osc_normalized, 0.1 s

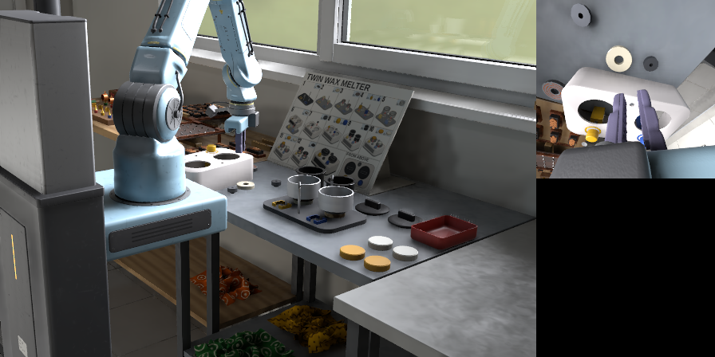R 436 187 115, 0 1 -100, -81 -59 -1, 14. Base. Camera -598 -1191 556, 61 74 -29, 78 -63 2

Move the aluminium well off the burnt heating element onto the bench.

[0.027, -0.138, 0.003, -0.003, -0.006, 0.193, 0.62, 0.000, 0.000, 0.000]
